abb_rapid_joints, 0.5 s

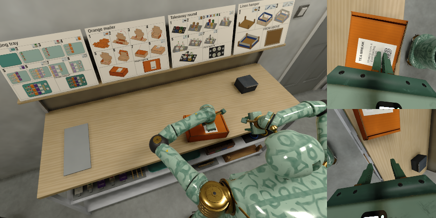R joints 115 35 -88 135 111 -117 49, 464 -112 167, 50 -1 -87, 87 -3 50, 50. L joints 96 34 -80 109 106 -88 5, 530 57 93, 17 -35 -92, -98 4 -20, 6. Torso joints 200. Base. Camera 11 435 1007, 60 -10 -79, -18 -98 -1
T_ROB_R: MoveAbsJ [114.9,35.4,-88.2,135.0,110.6,-116.8,49.1], vmax, fine, tool0;
T_ROB_R: g_MoveTo 50.2;
T_ROB_L: MoveAbsJ [95.5,34.5,-80.4,108.6,106.0,-88.2,5.1], vmax, fine, tool0;
T_ROB_L: g_MoveTo 5.8;
Set_torso [199.5];
Set_base [0.0,0.0,0.0];

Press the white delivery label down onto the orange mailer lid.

T_ROB_R: MoveAbsJ [114.9,35.5,-88.2,135.0,110.5,-116.8,49.1], vmax, fine, tool0;
T_ROB_L: MoveAbsJ [101.6,46.4,-76.6,112.0,119.1,-94.0,-0.4], vmax, fine, tool0;
T_ROB_L: g_MoveTo 50.5;
Set_base [-0.1,0.0,0.0];
